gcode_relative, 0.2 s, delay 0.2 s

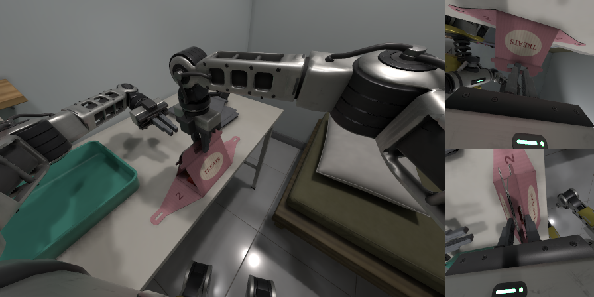R 413 138 121, 0 1 -100, -42 -91 -1, 23. L 462 251 122, -38 -88 -30, 92 -40 0, 10. Base. Head 11 46. Camera 119 16 431, 68 14 -72, 20 -98 0

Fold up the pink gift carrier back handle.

T1 G91 G1 X0.0 Y0.0 Z0.0 A0.0 B0.0 C0.0 S13.1
